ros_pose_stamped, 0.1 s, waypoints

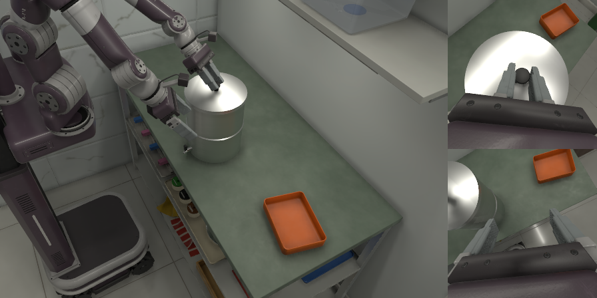R 322 -397 336, 55 -20 -81, -36 -93 0, 94. L 517 -236 287, 33 -59 -74, -87 -49 0, 27. Base. Camera -35 -1073 1051, 40 55 -73, 84 -55 4
right_pose: {position: {x: 0.3221, y: -0.3973, z: 0.3362}, orientation: {x: 0.936, y: -0.173, z: 0.302, w: 0.054}}
right_gripper: {position: 0.0940}
left_pose: {position: {x: 0.5174, y: -0.2364, z: 0.2868}, orientation: {x: 0.804, y: -0.473, z: 0.311, w: 0.182}}
left_gripper: {position: 0.0269}
base: {forward: 0.0000, left: 0.0000, turn_left: 0.000}

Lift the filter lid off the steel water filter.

right_pose: {position: {x: 0.3219, y: -0.3975, z: 0.3362}, orientation: {x: 0.936, y: -0.171, z: 0.302, w: 0.051}}
left_pose: {position: {x: 0.5175, y: -0.2364, z: 0.3046}, orientation: {x: 0.806, y: -0.470, z: 0.308, w: 0.184}}
left_gripper: {position: 0.0003}
base: {forward: 0.0003, left: -0.0009, turn_left: 0.000}
